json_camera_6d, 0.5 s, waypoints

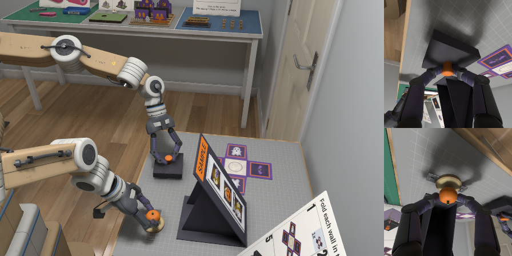R -108 234 836, 48 58 66, -34 -57 75, 32, tips 0 -25 146, 0 24 147. L -74 101 1002, 23 96 17, 88 -27 39, 12, tips 0 14 145, 0 -14 146. Base. Camera 727, 1 -80 -59
{"right": {"position": [-0.108, 0.234, 0.836], "rotation": [-0.806, 0.586, 0.076, -0.341, -0.566, 0.751], "gripper": 0.032, "thumb": [0.000, -0.025, 0.146], "index": [0.000, 0.024, 0.147]}, "left": {"position": [-0.074, 0.101, 1.002], "rotation": [-0.418, -0.058, 0.907, 0.880, -0.275, 0.388], "gripper": 0.012, "thumb": [0.000, 0.014, 0.145], "index": [0.000, -0.014, 0.146]}, "base": [0.000, 0.000, 0.000]}

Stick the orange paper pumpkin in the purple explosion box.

{"right": {"position": [-0.130, 0.152, 0.819], "rotation": [-0.807, 0.586, 0.075, -0.341, -0.566, 0.751], "gripper": 0.017, "thumb": [0.000, -0.014, 0.143], "index": [0.000, 0.009, 0.142]}, "left": {"position": [-0.082, 0.127, 0.975], "rotation": [-0.417, -0.059, 0.907, 0.880, -0.274, 0.387], "gripper": 0.000, "thumb": [0.000, 0.005, 0.141], "index": [0.000, 0.003, 0.139]}, "base": [0.000, 0.000, 0.000]}
